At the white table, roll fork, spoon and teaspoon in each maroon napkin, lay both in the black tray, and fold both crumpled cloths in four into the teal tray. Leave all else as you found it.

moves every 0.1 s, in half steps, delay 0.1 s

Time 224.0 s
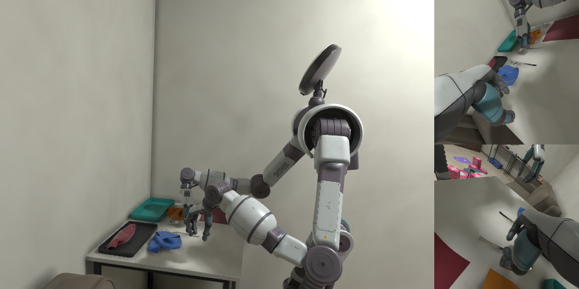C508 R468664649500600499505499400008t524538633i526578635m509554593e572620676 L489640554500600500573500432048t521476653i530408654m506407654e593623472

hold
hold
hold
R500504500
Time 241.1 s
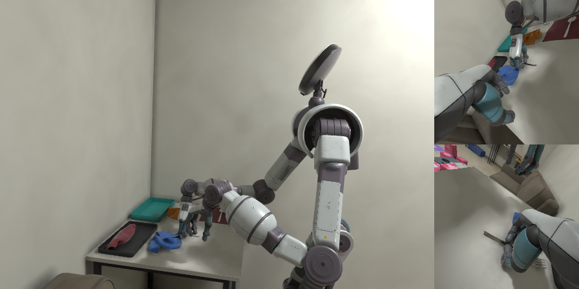C508 R468673616500600500484500401000t524544633i527569636m509554592e576625670 L489640554500600500573500432048t521476653i530408654m506407654e593623472

Rt500499500i500499500
Rt500501498i500498498m500500499
Rt501502498m500500496
Rt501504498i501497498
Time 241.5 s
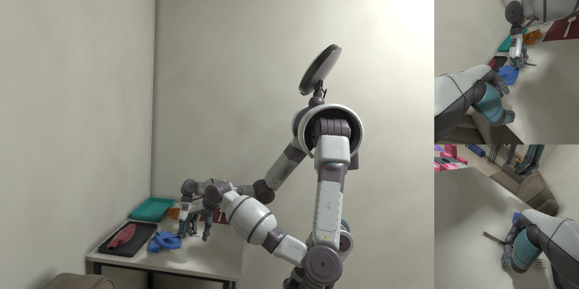C508 R468673616500600500484500401000t524544633i527568635m509554591e576625670 L489640554500600500573500432048t521476653i530408654m506407654e593623472

Rm500500496
Rm500500496
Rm500500496
Rm500500496
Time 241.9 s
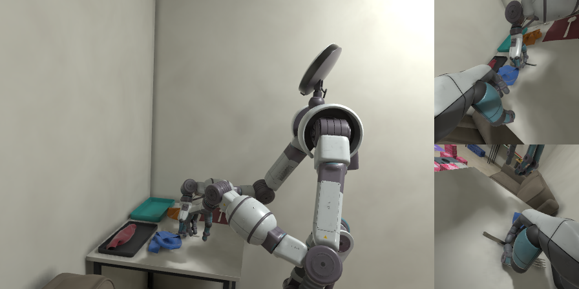C508 R468672616500600500484500401000t524545633i528567635m509554585e576625670 L489640554500600500573500432048t521476653i530408654m506407654e593623472

hold
R500494500
R500486500
R499482498
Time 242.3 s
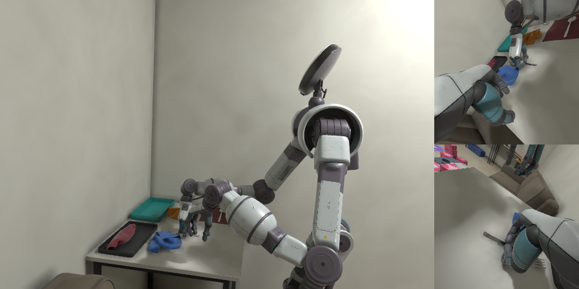C508 R469671616500600500484500401000t524545633i528567635m509554584e576625670 L489640554500600500573500432048t521476653i530408654m506407654e593624472

R499480498
R500482500
R500480500
R500482500
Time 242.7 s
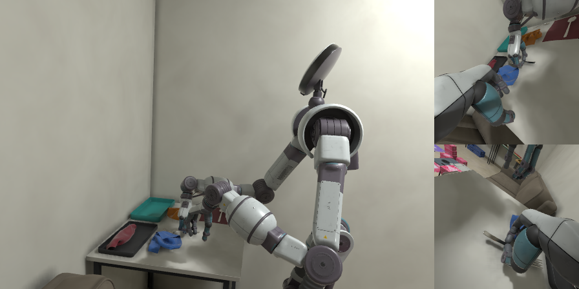C508 R468667616500600500484500401000t524545633i528567635m509554584e575624670 L489640554500600500573500432048t521476653i530408654m506407654e593623472

R500482500
R500482500
R500482500
R498482501
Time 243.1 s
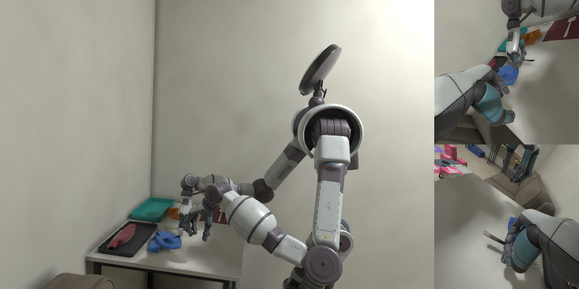C508 R468663616500600500484500401000t524545633i528567635m509554584e575624671 L489640554500600500573500432048t521476653i530408654m506407654e593623472

R500482503
hold
R500496500
hold
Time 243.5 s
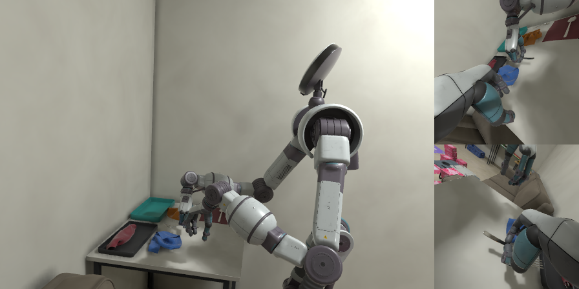C508 R468661616500600500484500401000t524545633i528567635m509554584e574623672 L489640554500600500573500432048t521476653i530408654m506407654e593623472

hold
R513496510500506500500
R528492521500514500500
R544490533500522500500
R554488538498526501500
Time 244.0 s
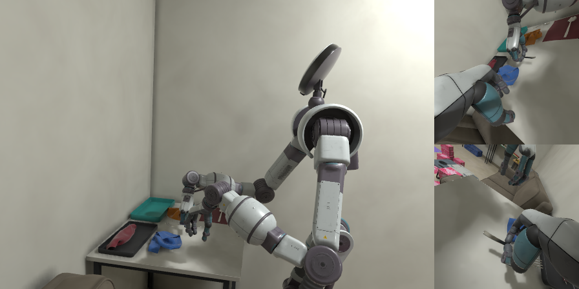C508 R472660619500600501478500402000t524545633i528567635m509554584e581626675 L489640554500600500573500432048t521476653i530408654m506407654e593624472

R556490541500528500500
R552490542500528500500
R546492542500528500500e571518516
R543496542499528498500e569516510
